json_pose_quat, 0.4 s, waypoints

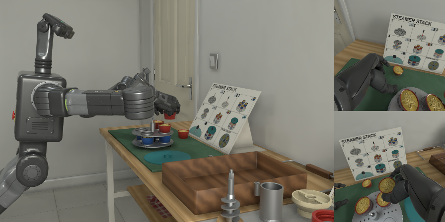R 548 -81 172, 36 60 -72, 86 -51 1, 33, tips 15 14 124, 15 79 125, 6 45 63, -10 42 56, -22 42 51. L 590 105 139, 30 -63 -72, -90 -43 0, 44, tips 15 -6 125, 15 -87 126, 6 -44 74, -10 -40 66, -21 -39 59. Base. Camera -44 -1500 443, 37 91 -17, 93 -38 0
{"right": {"position": [0.548, -0.081, 0.172], "rotation": [0.183, -0.805, -0.458, -0.329], "gripper": 0.033, "thumb": [0.015, 0.014, 0.124], "index": [0.015, 0.079, 0.125], "middle": [0.006, 0.045, 0.063], "ring": [-0.010, 0.042, 0.056], "little": [-0.022, 0.042, 0.051]}, "left": {"position": [0.590, 0.105, 0.139], "rotation": [0.201, 0.782, -0.496, 0.319], "gripper": 0.044, "thumb": [0.015, -0.006, 0.125], "index": [0.015, -0.087, 0.126], "middle": [0.006, -0.044, 0.074], "ring": [-0.010, -0.040, 0.066], "little": [-0.021, -0.039, 0.059]}, "base": [0.000, 0.000, 0.000]}

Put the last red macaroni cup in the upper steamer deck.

{"right": {"position": [0.470, -0.058, 0.152], "rotation": [0.186, -0.804, -0.460, -0.326], "gripper": 0.018, "thumb": [0.015, 0.027, 0.122], "index": [0.016, 0.065, 0.123], "middle": [0.007, 0.045, 0.062], "ring": [-0.010, 0.041, 0.057], "little": [-0.021, 0.041, 0.052]}, "left": {"position": [0.642, 0.090, 0.106], "rotation": [0.191, 0.798, -0.468, 0.327], "thumb": [0.015, -0.007, 0.125], "middle": [0.006, -0.044, 0.073], "little": [-0.022, -0.040, 0.058]}}
